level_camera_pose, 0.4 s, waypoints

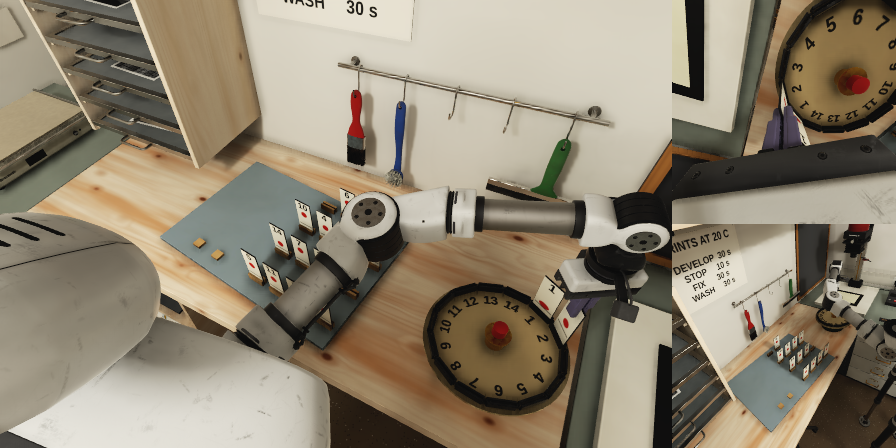R 385 659 382, 0 100 0, -100 0 -5, 2. Base. Camera 844, -4 74 67, 100 5 0
R596665346500600500400500495002 B500500500

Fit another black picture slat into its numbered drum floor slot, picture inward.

R596667346500600500400500495000
